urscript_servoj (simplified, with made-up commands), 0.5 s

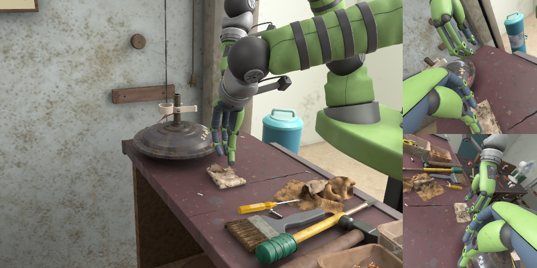R joints -21 22 -4 109 -4 27 -28, 585 -71 113, -6 -6 -100, 70 71 -8, 28, tips 15 20 147, 23 62 144, 6 62 144. L joints 9 49 31 75 -6 61 -81, 678 68 62, 0 0 -100, 12 99 0, 28, tips 15 -20 147, 23 -62 143, 6 -62 143. Torso joints 391. Camera 1099 760 430, -43 -82 -37, -89 45 2
right: servoj([-0.3597, 0.3839, -0.0619, 1.8951, -0.0710, 0.4734, -0.4944])
right: rq_move(195)
right: set_thumb([0.015, 0.020, 0.147])
right: set_index([0.023, 0.062, 0.144])
right: set_middle([0.006, 0.062, 0.144])
left: servoj([0.1517, 0.8552, 0.5339, 1.3106, -0.1065, 1.0594, -1.4077])
left: rq_move(195)
left: set_thumb([0.015, -0.020, 0.147])
left: set_index([0.023, -0.062, 0.143])
left: set_middle([0.006, -0.062, 0.143])
set_torso([0.391])

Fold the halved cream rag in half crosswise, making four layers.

right: set_thumb([0.015, 0.019, 0.147])
left: servoj([0.2524, 0.7972, 0.5175, 1.2787, -0.1370, 1.1926, -1.5137])
left: rq_move(194)
left: set_thumb([0.015, -0.019, 0.147])
